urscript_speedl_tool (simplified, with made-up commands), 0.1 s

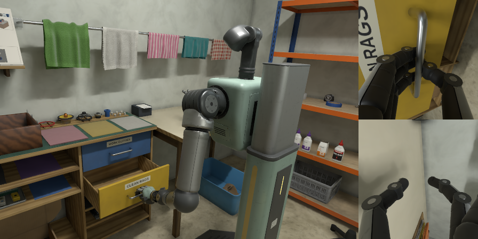R 81 398 1671, -60 36 72, -23 -93 28, 31, tips 0 -25 145, 23 102 129, 0 24 147, -23 103 129. L -178 820 1188, -61 41 68, 26 91 -31, 0, tips 0 5 143, 23 1 143, 0 -6 147, -23 2 143. Base. Camera 1286, 2 29 96, 100 -6 0

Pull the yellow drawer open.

right: speedl(in_tool([0.000, 0.000, 0.000, 0.00, 0.00, 0.00]), a=5)
right: rq_move(192)
right: set_thumb([0.000, 0.000, 0.000])
right: set_index([0.000, 0.000, 0.000])
right: set_middle([0.000, 0.000, 0.000])
right: set_ring([0.000, 0.000, 0.000])
left: speedl(in_tool([0.001, 0.015, -0.023, 0.00, 0.00, 0.00]), a=5)
left: rq_move(255)
left: set_thumb([0.000, 0.000, 0.000])
left: set_index([0.000, 0.000, 0.000])
left: set_middle([0.000, 0.000, 0.000])
left: set_ring([0.000, 0.000, 0.000])
set_base([0.000, 0.000, 0.00])
